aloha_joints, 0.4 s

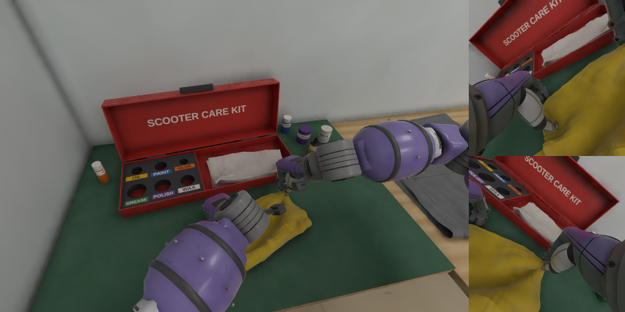R joints 143 49 -99 115 -116 81 -98, 571 -166 49, 0 1 -100, 97 -22 0, 0, tips 13 40 125, 21 50 126, 3 50 126, -13 47 121. L joints 132 28 -92 102 59 -74 70, 599 13 15, 1 0 -100, -99 16 -1, 57, tips 15 -9 124, 21 -80 125, 4 -82 126, -12 -81 122. Torso joints 243. Base. Camera 334 192 550, 58 -45 -68, -61 -79 0
[2.299, 0.491, -1.610, 1.774, 1.030, -1.284, 1.213, 0.59, 0.015, -0.009, 0.124, 0.021, -0.080, 0.125, 0.004, -0.082, 0.126, -0.012, -0.081, 0.122, 2.499, 0.851, -1.733, 2.006, -2.022, 1.415, -1.714, 0.00, 0.013, 0.040, 0.125, 0.021, 0.050, 0.126, 0.003, 0.050, 0.126, -0.013, 0.047, 0.121, 0.243, 0.000, 0.000, 0.000]

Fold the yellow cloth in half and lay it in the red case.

[2.290, 0.493, -1.613, 1.774, 1.022, -1.279, 1.215, 0.41, 0.016, -0.015, 0.125, 0.021, -0.080, 0.125, 0.004, -0.081, 0.125, -0.012, -0.080, 0.122, 2.499, 0.850, -1.733, 2.003, -2.022, 1.414, -1.716, 0.00, 0.021, 0.084, 0.097, 0.018, 0.022, 0.111, 0.006, 0.035, 0.117, -0.013, 0.048, 0.121, 0.243, 0.000, 0.000, 0.000]
